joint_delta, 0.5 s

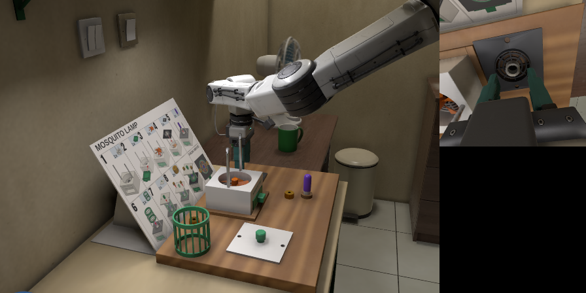R joints 4 57 84 63 -58 -81 -44, 729 -369 852, 0 0 -100, -40 -92 0, 46. Torso joints 546. Base. Camera 857 765 1359, -5 -93 -37, -100 6 -3

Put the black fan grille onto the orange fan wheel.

R517473497448517539525500 B500500500
